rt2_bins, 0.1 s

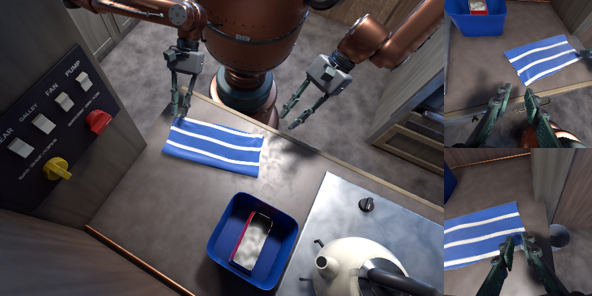R 513 -2 47, 65 15 -74, 23 -97 0, 20. L 404 316 98, 56 -27 -78, -44 -90 0, 32. Camera 847 336 758, -36 -20 -91, -49 87 0

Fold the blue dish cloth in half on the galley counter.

0 129 126 128 128 128 128 188 128 128 128 128 128 128 196
